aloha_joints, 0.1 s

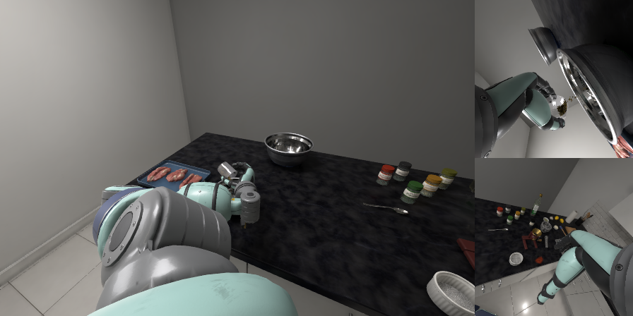R joints 136 17 -84 92 -82 98 -104, 453 11 500, 0 0 -100, 100 0 0, 96, tips 15 -12 123, 21 106 124, 4 106 125, -13 107 122. L joints -46 53 25 136 -29 -100 6, 249 625 133, -40 90 -15, -91 -41 1, 46, tips 16 -16 125, 21 -77 126, 4 -76 126, -12 -70 121. Torso joints 471. Camera 80 85 532, 29 81 -50, 94 -35 -1
[-0.804, 0.926, 0.440, 2.376, -0.507, -1.749, 0.110, 0.47, 0.016, -0.016, 0.125, 0.021, -0.077, 0.126, 0.004, -0.076, 0.126, -0.012, -0.070, 0.121, 2.377, 0.291, -1.475, 1.597, -1.426, 1.708, -1.820, 1.00, 0.015, -0.012, 0.123, 0.021, 0.106, 0.124, 0.004, 0.106, 0.125, -0.013, 0.107, 0.122, 0.471]

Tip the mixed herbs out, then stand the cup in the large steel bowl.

[-0.787, 0.906, 0.391, 2.364, -0.592, -1.729, 0.038, 0.32, 0.015, -0.027, 0.123, 0.021, -0.070, 0.124, 0.005, -0.071, 0.125, -0.012, -0.070, 0.122, 2.378, 0.291, -1.474, 1.595, -1.425, 1.709, -1.822, 1.00, 0.015, -0.012, 0.123, 0.021, 0.106, 0.124, 0.004, 0.106, 0.125, -0.013, 0.107, 0.122, 0.470]
